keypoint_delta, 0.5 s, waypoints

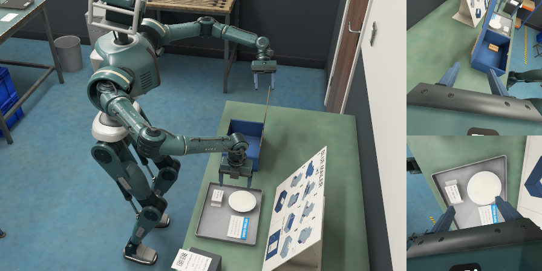R 112 1168 1093, -1 100 1, 98 1 -20, 92. L 273 1072 1608, 0 61 -79, -100 1 0, 64. Base. Camera 2080, 0 65 76, 100 1 0

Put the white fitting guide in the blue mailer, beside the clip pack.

R513539396500500501500499501 L500500500 B500500500
